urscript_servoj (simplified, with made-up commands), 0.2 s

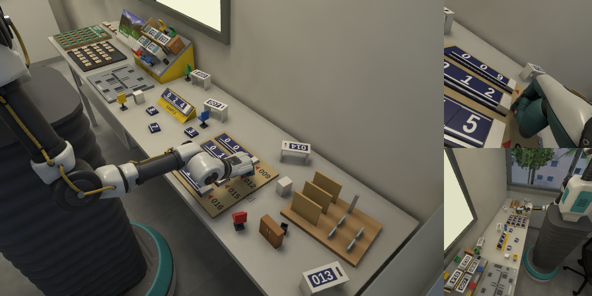R joints 0 15 81 25 -25 -6, 490 -325 32, 33 8 -94, 94 -4 33, 0, tips 21 44 81, 17 47 124, 6 44 74, -10 40 66, -22 39 60. Torso joints 458. Base. Camera 27 -802 754, 46 57 -68, 77 -64 -1
servoj([-0.0060, 0.2635, 1.4079, 0.4427, -0.4309, -0.1086])
rq_move(255)
set_thumb([0.021, 0.044, 0.081])
set_index([0.017, 0.047, 0.124])
set_middle([0.006, 0.044, 0.074])
set_ring([-0.010, 0.040, 0.066])
set_little([-0.022, 0.039, 0.060])
set_torso([0.458])
set_base([0.000, 0.000, 0.0000])

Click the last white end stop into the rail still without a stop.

servoj([-0.0223, 0.2592, 1.4736, 0.3881, -0.4749, -0.0527])
set_index([0.017, 0.047, 0.125])
set_middle([0.006, 0.043, 0.074])
